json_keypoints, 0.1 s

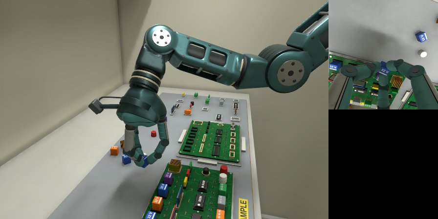R 613 67 86, 1 0 -100, -47 -88 -1, 12, tips 0 -12 151, 13 8 153, -13 8 153. Base. Camera 560 524 388, 1 -92 -38, -100 -1 0
{"arm": {"points": [611.6, 67.0, 205.7, 620.2, 81.2, 85.8, 605.2, 53.2, 85.6], "thumb": [0.0, -12.4, 151.3], "index": [13.0, 7.5, 152.7], "middle": [-13.1, 7.5, 152.6]}, "base": [0.0, 0.0, 0.000]}

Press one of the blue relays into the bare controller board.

{"arm": {"points": [577.7, 23.1, 210.6, 581.9, 33.0, 90.7, 573.7, 14.8, 90.6], "thumb": [0.0, -0.1, 144.8], "index": [-9.9, -3.5, 138.7], "middle": [9.9, -3.5, 138.7]}}
